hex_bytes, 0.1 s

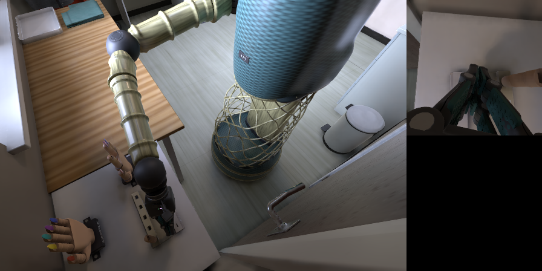R -130 704 72, 13 86 -50, -97 0 -25, 1. Base. Camera 759, -2 86 52, 100 2 0

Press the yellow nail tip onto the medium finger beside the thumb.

81982275E80A8017F6FFF800800800
